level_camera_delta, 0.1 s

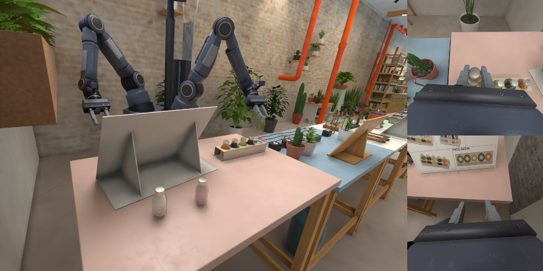R -442 273 856, 53 64 -55, -72 0 -69, 46. L 324 203 965, 35 63 -70, -89 0 -45, 27. Base. Camera 403, 3 33 94, 100 -9 0

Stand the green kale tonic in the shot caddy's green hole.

R500500500 L502532507500498500489
